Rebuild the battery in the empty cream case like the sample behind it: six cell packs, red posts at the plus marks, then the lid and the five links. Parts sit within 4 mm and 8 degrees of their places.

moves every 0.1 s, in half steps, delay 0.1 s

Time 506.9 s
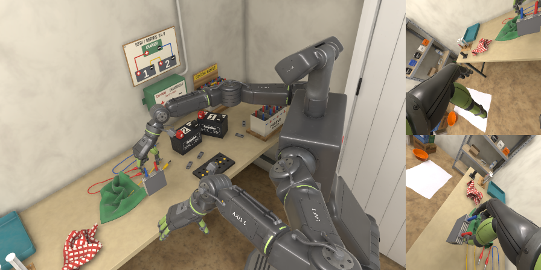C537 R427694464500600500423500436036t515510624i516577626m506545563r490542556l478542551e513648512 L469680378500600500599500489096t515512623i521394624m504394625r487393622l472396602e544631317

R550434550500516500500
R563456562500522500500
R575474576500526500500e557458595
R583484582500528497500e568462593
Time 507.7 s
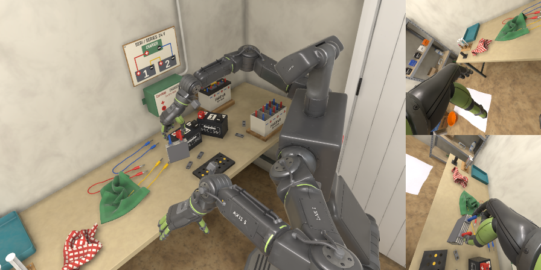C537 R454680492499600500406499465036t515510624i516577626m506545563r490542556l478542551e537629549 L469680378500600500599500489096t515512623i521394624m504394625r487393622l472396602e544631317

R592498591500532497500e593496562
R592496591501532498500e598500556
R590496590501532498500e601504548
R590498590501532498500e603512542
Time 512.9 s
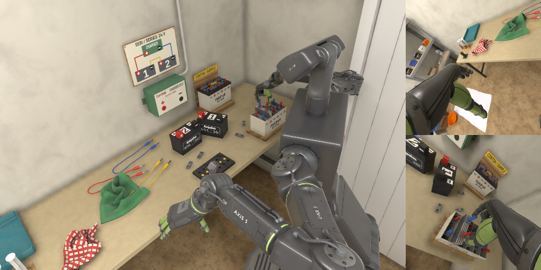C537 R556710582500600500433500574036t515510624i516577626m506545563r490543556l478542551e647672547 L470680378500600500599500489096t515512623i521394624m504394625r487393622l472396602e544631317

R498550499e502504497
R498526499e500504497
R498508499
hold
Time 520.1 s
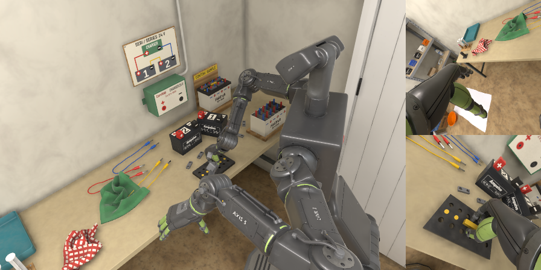C537 R487748515500600500432500573009t515528625i516560626m506543574r490540566l479539560e538660553 L469680378500600500599500489096t515512623i521394624m504394625r487393622l472396602e544631317

Rt500505500i500499500
Rt500503500
Rt500507498i501492497m500500499r500500499l500500499
Rt501512496i503484495m500500497r500500497l501500498
Rt501516494i503480492l501500497
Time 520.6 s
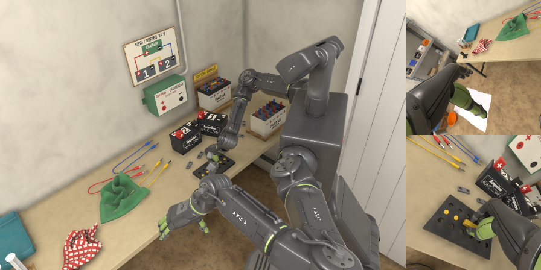C537 R487748515500600500432500573003t515532625i516557626m506543574r490540565l479539559e538660553 L469680378500600500599500489096t515512623i521394624m504394625r487393622l472396602e544631317

Ri503482493m500500497r500500497
Rt501518494m500500497r500500497l501500497
Rm500500497r500500497
R502490501m500500497r500500497l500500498
R502478501t501518494m500500497r500500497l500500498
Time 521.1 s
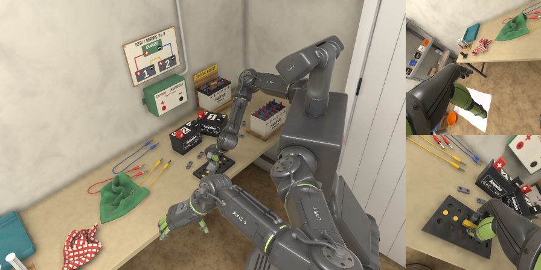C537 R487748515500600500432500573002t516532624i518556626m506544569r490540561l480539555e538660553 L469680378500600500599500489096t515512623i521394624m504394625r487393622l472396602e544631317

R502458501
R503440500t504517494m500500497r500501498l500501498
R502418501e509448512
R503400502e515434514
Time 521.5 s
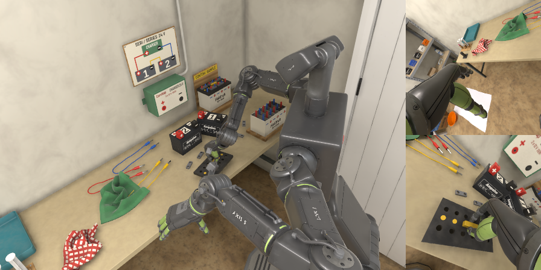C537 R487741515500600500432500573002t514533624i518556626m506544566r491540558l479539553e539656555 L469680378500600500599500489096t515512623i521394624m504394625r487393622l472396602e544631317

R505390506t504517495i501482493m500501498r499501499l500501499e524430518
R510390513e533434520
R520402527e546442525
R530420540t504518494i503483493r500502499l500501499e562454534
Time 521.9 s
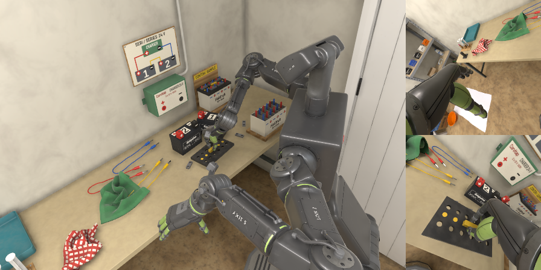C537 R487719516500600500432500573003t515532624i516556626m506545563r490541557l478541551e544642558 L469680378500600500599500489096t515512623i521394624m504394625r487393622l472396602e544631317

R544442558e580472540
R554460575e600488547
R566482589e618504546
R573494599e634518540
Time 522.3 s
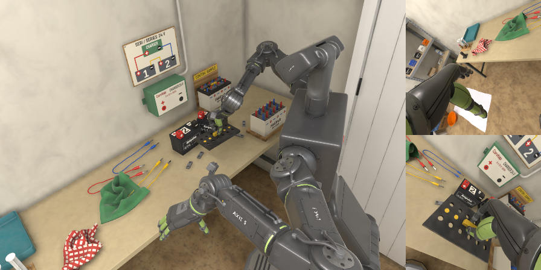C537 R496705528500600500431500573003t517532624i516556626m506545563r490543556l478542551e561636567 L469680378500600500599500489096t515512623i521394624m504394625r487393622l472396602e544631317

R578502603500502500500t501518494e649528531
R579500601
R583502597
R585500596
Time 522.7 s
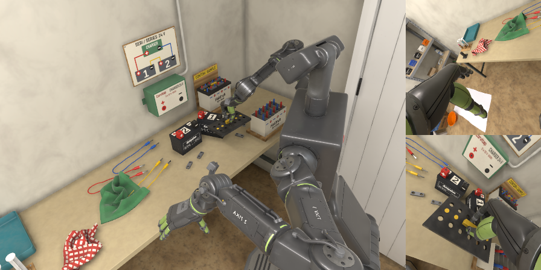C537 R512705550500600500432500573003t517532624i516556626m506545563r490543556l478542551e592641573 L469680378500600500599500489096t515512623i521394624m504394625r487393622l472396602e544631317

R588502593
R590502590
R594502588
R595502586e601558435
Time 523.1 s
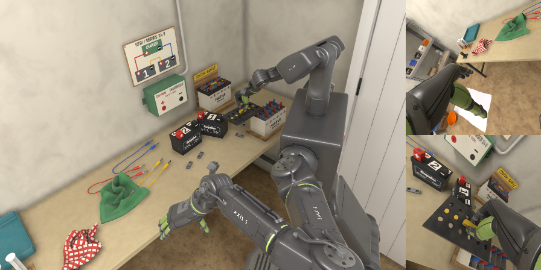C537 R531706570500600500432500573003t517532624i516556626m506545563r490543556l478542551e623654567 L469680378500600500599500489096t515512623i521394624m504394625r487393622l472396602e544631317

R589502579e578552439
R579502569
R566502559
R551500548500502500500
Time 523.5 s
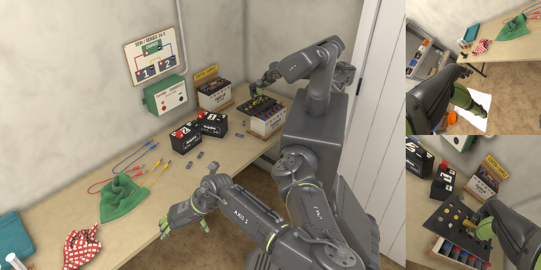C537 R550707587499600500432500573003t517532624i516556626m506545563r490543556l478542551e642665554 L470680378500600500599500489096t515512623i521394624m504394625r487393622l472396602e544631317

R535498534
R520498520
R508498509501500498500e504508495
Rt500518494i503482493
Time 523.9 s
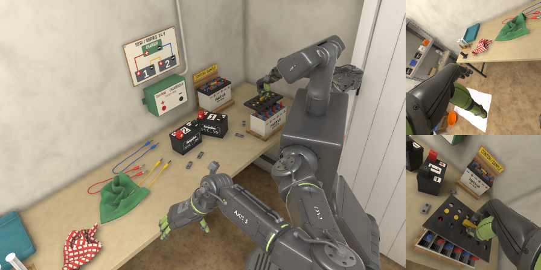C537 R559707595499600500433500574003t517532624i516556626m506545563r490543556l478542551e646666549 L470680378500600500599500489096t515512623i521394624m504394625r487393622l472396602e544631317

hold
R498498499
hold
hold
